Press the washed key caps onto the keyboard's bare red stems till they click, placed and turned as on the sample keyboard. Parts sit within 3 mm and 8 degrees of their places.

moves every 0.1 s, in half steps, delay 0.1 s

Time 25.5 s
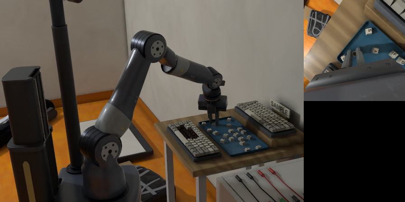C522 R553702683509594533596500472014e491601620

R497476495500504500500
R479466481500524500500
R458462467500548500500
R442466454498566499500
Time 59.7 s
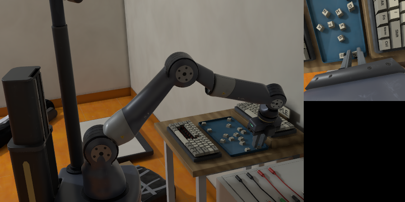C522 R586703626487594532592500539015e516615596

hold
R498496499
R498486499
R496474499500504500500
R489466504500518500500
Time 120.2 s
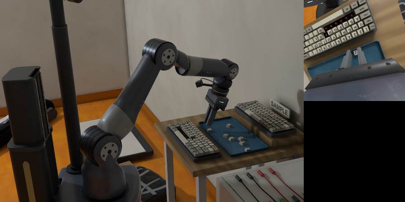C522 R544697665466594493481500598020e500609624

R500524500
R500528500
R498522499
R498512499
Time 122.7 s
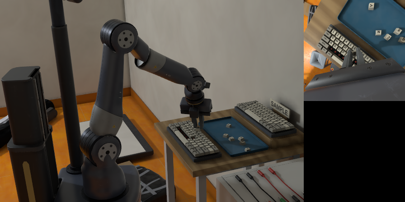C522 R535692651512594532595500468015e468586599

R487504472500584500500
R488504473499576502500
R490504474499568502500
R492502484500546500500
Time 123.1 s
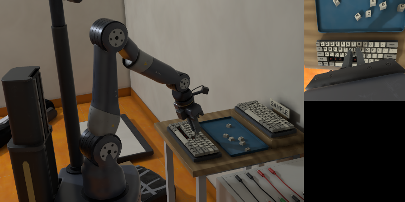C522 R532693645530594517550500413015e461584597

R496500492500524500500
hold
hold
hold
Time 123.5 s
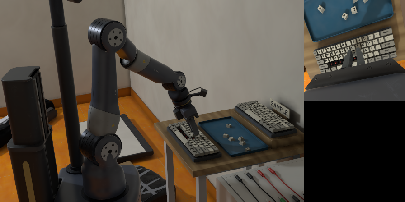C522 R531694643533594510530500405015e460584597

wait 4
R498506499
R498512499
R498514499
R500514497
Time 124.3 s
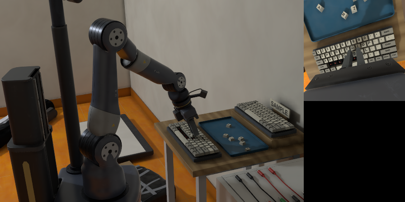C522 R531695643532594510530500405015e461584598

hold
R501502498501500498504
R500500500
R498498499
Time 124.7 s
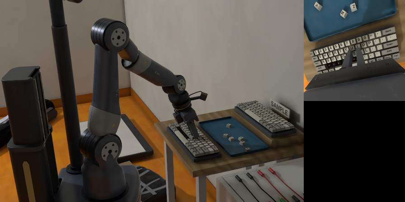C522 R531697643533594511530500405015e462585598

R498494499
R498488499
R501488498
R501490498500500500488
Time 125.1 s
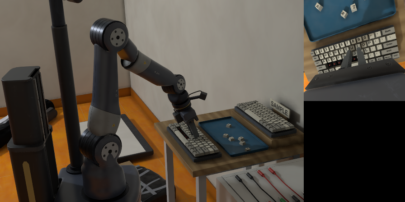C522 R530696643533594511530500405019e461584598

R501494498
hold
hold
hold
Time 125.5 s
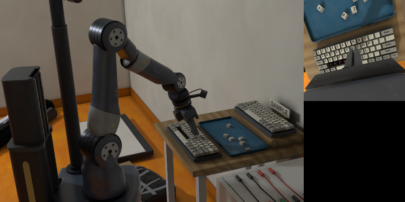C522 R531695643533594511530500405003e461584597

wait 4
R498506499
R498514499
R498518499
R500518500
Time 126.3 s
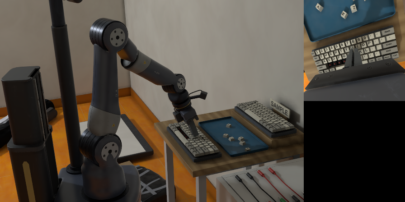C522 R531697643533594510530500405003e462584598

R500514500
hold
hold
R500500500
R503486500499502502517
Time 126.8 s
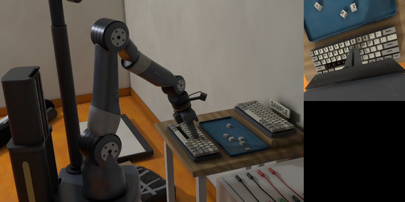C522 R531698643533594511530500405003e462585599

R514476498500516500500
R530474498500536500500
R552482498500562500500
R571490497500584500500
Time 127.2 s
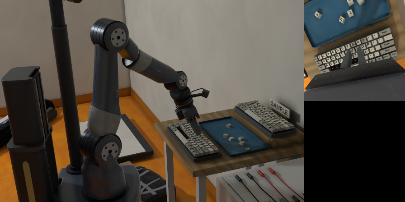C522 R534694643534594506517500401020e463585599

R582494496498598499500
R582496496500604497500
R581504498500606497500
R574510497500596497500
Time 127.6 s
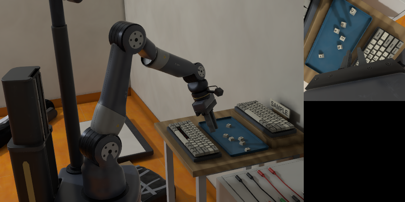C522 R551692642529594482449500414020e477591610

R561516497498582499500
R544516499501560498500
R526510500501536498500
R511504499501516498500
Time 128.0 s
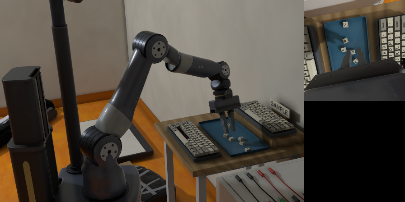C522 R564696642514594469409500459020e494602618

hold
R498498499500500500500
hold
hold
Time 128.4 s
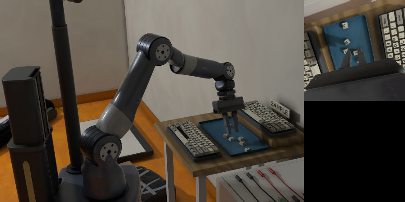C522 R566697642512594468406500466020e496604619

hold
R498512499
R500524500
R500526500
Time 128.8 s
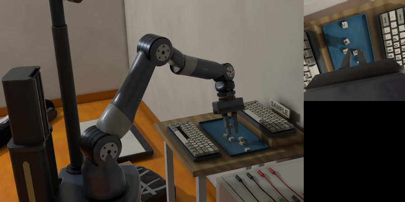C522 R566698643511594468406500466020e496604619

R498522499
R497514498
R498504499500500500492
hold
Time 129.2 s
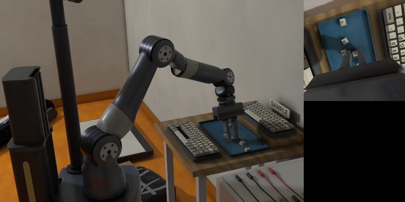C522 R566703643511594468406500466020e498606620

hold
hold
R498496499
R498486499
R497474500501496498500
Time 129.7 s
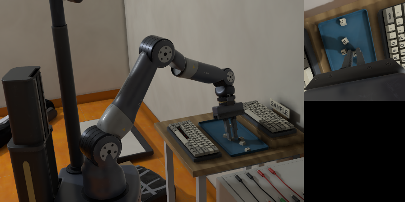C522 R566702643511594468406499466015e498606620

R486466504501474498500
R474462510500450500500
R461466520500422500500
R451474527500400500500
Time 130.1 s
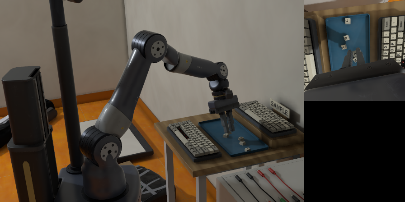C522 R562695645520594472419500442015e492601618

R444484529500392500500
R441490533500388503500
R438494533500386503500
R438498533502388501500
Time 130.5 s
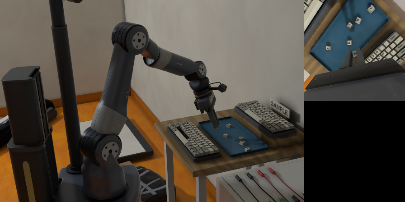C522 R550692652534594496488500401015e477591611

R441500530502398501500
R442500528500400500500
R443500527500404500500
R443500527500404503500
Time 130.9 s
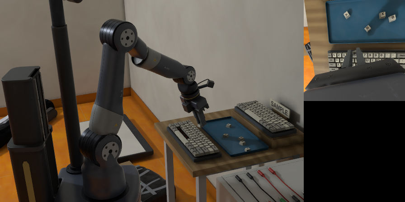C522 R537692659528594521561500420015e468587604

R441500527500400503500
R436502526502398501500
R436504523502398501500
R441506520502406501500
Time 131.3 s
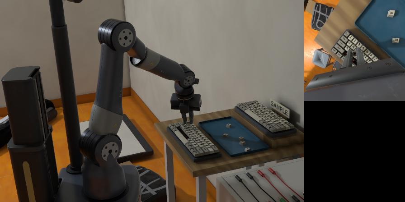C522 R524693665506594534598500482015e467586603

R455506515501424498500
R471504508501454498500
R488502503500480500500
R496500499
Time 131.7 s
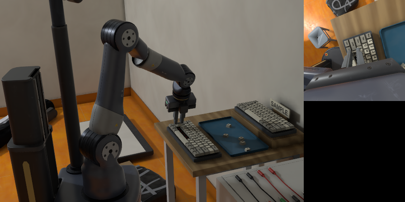C522 R516694668491594533596499528015e469587605

hold
R500498497502500501500
hold
hold
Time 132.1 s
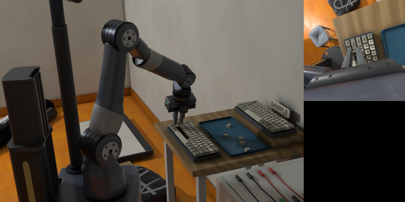C522 R515694668490594533595500530015e470587605

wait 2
R501506498
R502514497498502499500
R501516498
R498512499500500500500
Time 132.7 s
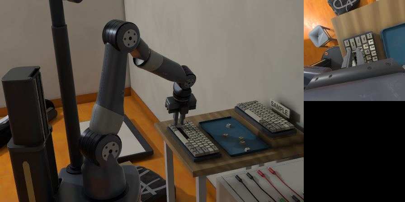C522 R516696668490594533596500529015e470588606

R498508499
R500502497500500500504
hold
hold
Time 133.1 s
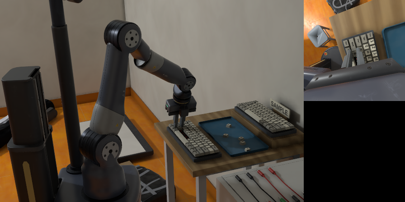C522 R516698668490594532596500529019e471588607

R500494497
R498488499
R500486500
R500490500500500500488
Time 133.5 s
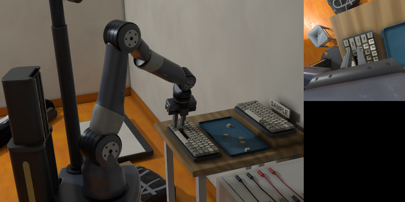C522 R516696668490594532596500529019e471588606

R498494499
hold
hold
hold
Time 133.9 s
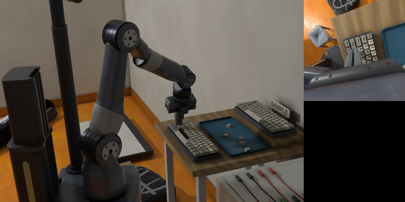C522 R516695668490594532596500529003e470588606

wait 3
R500508497
R500514497
R500512497
R500506500502502501500
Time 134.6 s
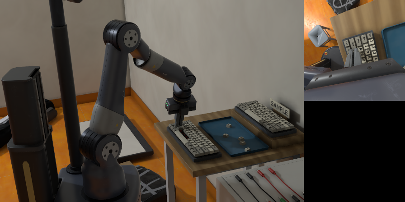C522 R516697668490594532596500529003e471588607

R501502498502510501500
R501502498500516500500
hold
R500502500500504500500
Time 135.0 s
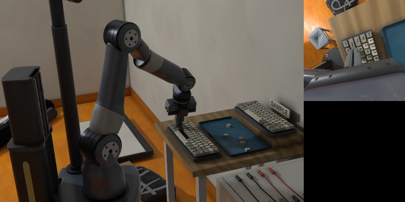C522 R516697668492594533597500523003e471588606

R498508499
R498514499
R500514497
hold
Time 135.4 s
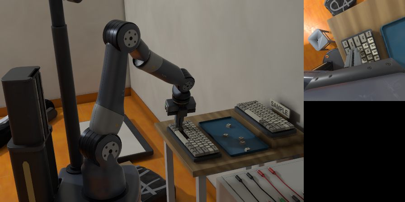C522 R516698668492594534598500521003e471588606

R500514500498500499500
hold
hold
R501500498
